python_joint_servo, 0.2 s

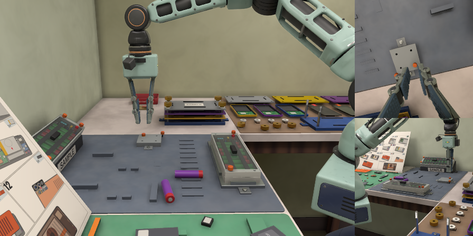R joints 13 49 53 74 -39 76 -92, 592 162 900, -1 0 -100, 75 67 -1, 20. Torso joints 250. Base. Camera -9 705 1146, 62 -72 -30, -76 -65 0
arm.servo_j([0.231, 0.860, 0.925, 1.290, -0.672, 1.323, -1.613])
arm.gripper.move(0.020)
torso.move(0.250)
base.move(0.000, 0.000, 0.000)

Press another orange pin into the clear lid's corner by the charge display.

arm.servo_j([0.229, 0.863, 0.921, 1.289, -0.680, 1.310, -1.612])
